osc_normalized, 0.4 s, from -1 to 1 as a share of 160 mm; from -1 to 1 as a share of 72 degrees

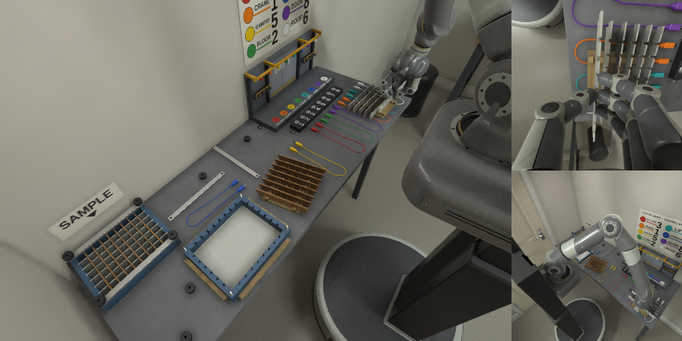R 333 -471 888, 16 -2 -99, 98 -9 16, 0, tips 0 -11 175, 30 10 178, 0 10 178, -30 10 178. Base. Camera 165 565 1556, 43 -47 -77, -79 -61 -7

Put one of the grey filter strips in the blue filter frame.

[0.005, 0.017, 0.072, 0.000, 0.000, 0.000, 1.00, 0.000, 0.000, 0.000, 0.000, 0.000, 0.000, 0.000, 0.000, 0.000, 0.000, 0.000, 0.000, 0.000, 0.000, 0.000]
